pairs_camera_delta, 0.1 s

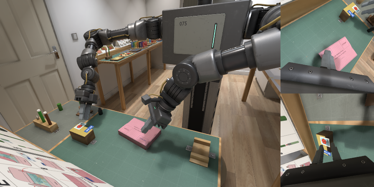R -269 114 670, -9 98 -19, 31 21 93, 24. L 18 140 545, -51 75 41, -12 -53 84, 0. Camera 1265, -8 -88 -46

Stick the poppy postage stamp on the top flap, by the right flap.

R: position x=-1 y=+11 z=+0 rotation rx=-1.1 ry=+5.8 rz=-0.1 | L: position x=+0 y=+0 z=+0
